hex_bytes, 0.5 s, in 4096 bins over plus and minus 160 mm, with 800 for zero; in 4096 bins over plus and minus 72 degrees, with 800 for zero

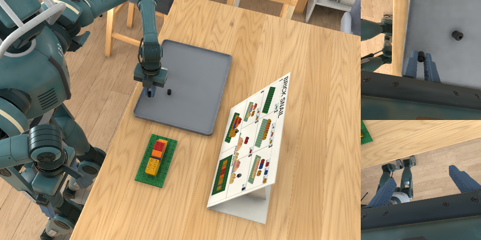R -206 915 439, 0 100 0, -28 0 -96, 110. L -14 1195 981, -1 100 0, 96 0 -26, 14. Base. Camera 1241, 7 81 58, 100 -8 0

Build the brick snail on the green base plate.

8008008008008008000004C192946C800800800FFF800800800
